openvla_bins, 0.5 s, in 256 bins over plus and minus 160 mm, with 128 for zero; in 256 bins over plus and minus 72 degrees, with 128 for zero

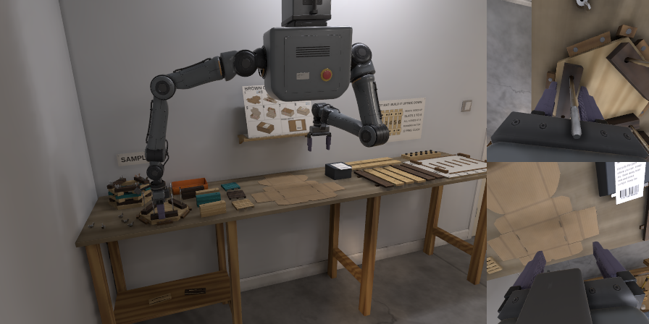R 412 -76 1603, 5 96 28, 99 -9 14, 94. L -375 238 1348, 5 96 28, -27 -26 93, 42. Base. Camera 620, -5 -96 -28

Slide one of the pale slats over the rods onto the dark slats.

128 128 128 128 128 128 255 127 107 122 128 128 128 114 128 128 128
